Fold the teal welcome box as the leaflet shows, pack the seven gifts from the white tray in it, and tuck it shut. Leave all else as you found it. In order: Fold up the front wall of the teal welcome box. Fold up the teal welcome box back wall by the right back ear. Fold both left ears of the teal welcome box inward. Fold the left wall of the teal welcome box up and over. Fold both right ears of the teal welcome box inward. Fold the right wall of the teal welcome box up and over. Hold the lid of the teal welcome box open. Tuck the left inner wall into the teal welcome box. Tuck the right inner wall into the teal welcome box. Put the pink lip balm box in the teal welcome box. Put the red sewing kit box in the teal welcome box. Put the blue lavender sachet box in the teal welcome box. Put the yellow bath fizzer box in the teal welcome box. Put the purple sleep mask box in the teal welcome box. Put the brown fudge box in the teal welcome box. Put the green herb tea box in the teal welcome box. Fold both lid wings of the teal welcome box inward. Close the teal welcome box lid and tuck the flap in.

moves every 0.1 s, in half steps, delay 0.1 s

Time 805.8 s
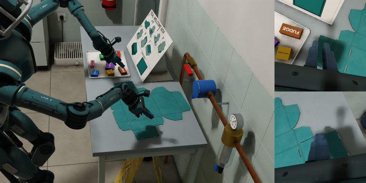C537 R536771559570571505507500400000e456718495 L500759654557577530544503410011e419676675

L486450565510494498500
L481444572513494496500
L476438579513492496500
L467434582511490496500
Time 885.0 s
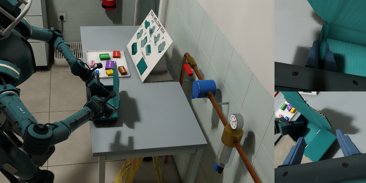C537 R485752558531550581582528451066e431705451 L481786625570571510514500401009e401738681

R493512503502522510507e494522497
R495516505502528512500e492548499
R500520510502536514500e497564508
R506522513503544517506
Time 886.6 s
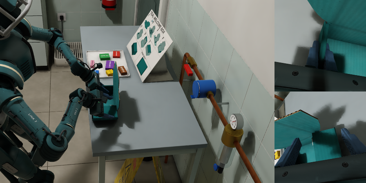C537 R487767567566561544512550414086e438733469 L481786625570571510514500401009e401739681

R501544506e495520509
R498528524
R495508544500500500497
R495498548500500500507
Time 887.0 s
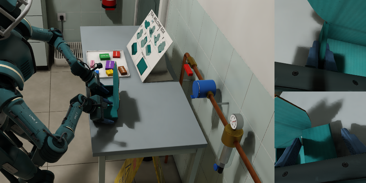C537 R487775570566561545512550414086e438737471 L481786625570571510514501401009e401739681

R496494540498500500493
R499496532494500499500
R500498526488500498482
R500506514474500498500e526490542
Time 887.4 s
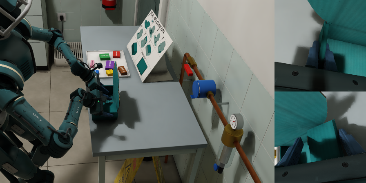C537 R486774578566562543512548413076e442740480 L481786625570571510514500401009e401739681

R500510502460500496490e531482549
R500512498454500495500e529484551
R503512496456500495500e526484555
R503510492460500496500
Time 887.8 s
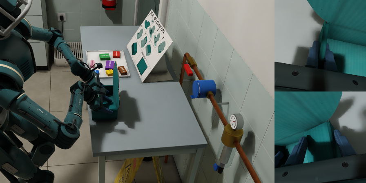C537 R486775580568568526513524404058e447737490 L481786625570570510514500401009e401739681

R502512490466500497490
R501518492480500497500
R501524494494500499492
R503528494
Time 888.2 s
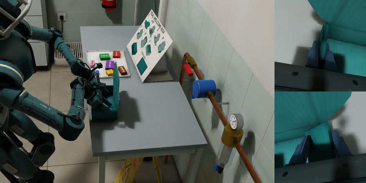C537 R486778578571570509513500401048e450735498 L481786625570570510514500401009e401739681

R503530496500500500493
R502528498
R500524498500500500486
R501516494
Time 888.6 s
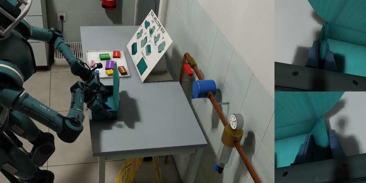C537 R487783577571570509513500401034e449738497 L481786625570570510514500401009e401739681

R504506490500500502482
R503500492
R502498498500500500494
R502496500500502500495
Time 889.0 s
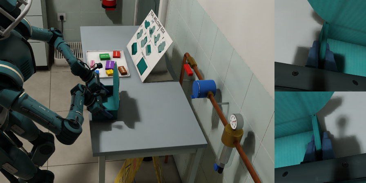C537 R487785575570571510514500401009e448738495 L481786625570570510514501401009e401739681

R502494500
R502492500
R502492500
R502494502
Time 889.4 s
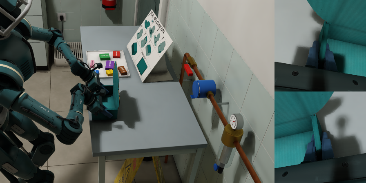C537 R487784575570571509513499401008e448738495 L481786625570570509514500401009e401739682

R502496502
hold
hold
R502506500504500501508e501498496
R502516500e499500496
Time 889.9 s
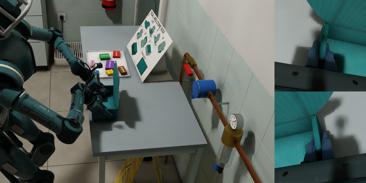C537 R487784575570571508513498401008e448738496 L481786625570570509514499401009e401739682

R500522498
R500524500
R500530500
R500538500
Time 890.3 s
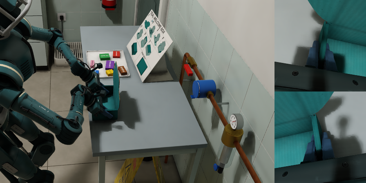C537 R487785575571570510513500401009e448738495 L481786625570570510514500401009e401739681

R500544500
R500546500498502500508
R500546498
hold
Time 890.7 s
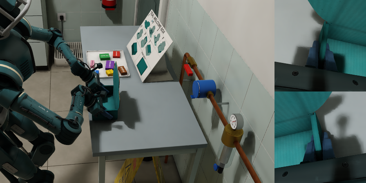C537 R487787575569572510513500401010e448738495 L481786625570570510514500401009e401739681

hold
R502542500499500494500
hold
R502542500499500494509
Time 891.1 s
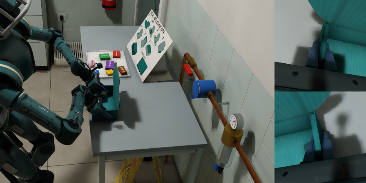C537 R487787575568572509513500401010e448739495 L481786625570570510514500401009e401739681

R502544500
R502548500
hold
R504504501500500500500 L504504501
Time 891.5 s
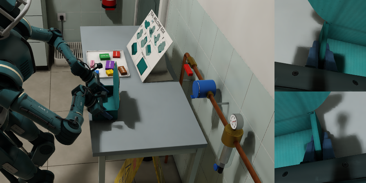C537 R487787575568573510513501401010e448739495 L481786625570570510514500401009e401739681

hold
hold
hold
hold
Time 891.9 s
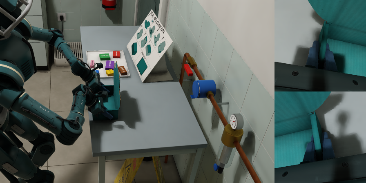C537 R487787575567573510514501401010e448739495 L482786625570570510514500401009e401739681

R496506499499502496490
R494504499499502492514
R496504499499502492500
hold
